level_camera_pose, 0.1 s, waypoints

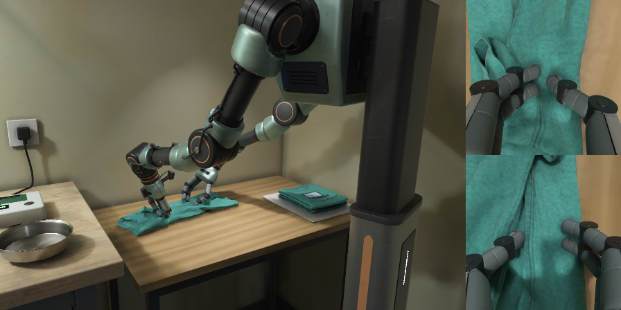R -150 499 1299, -52 78 -36, -70 -15 70, 40, tips 0 -29 145, 12 28 147, -12 28 146. L -227 492 1157, 19 92 34, 65 14 -74, 6, tips 0 12 146, 12 -11 146, -12 -11 146. Base. Camera 520, 0 24 97, 100 -1 0
R462625575448578464430485570040t500500500i500500500m500500500 L443623539519592534565514426006t500500500i500500500m500500500 B500500500

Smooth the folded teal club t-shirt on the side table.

R463625575449579465430486570040i500501500 L447623535519593533565514425006
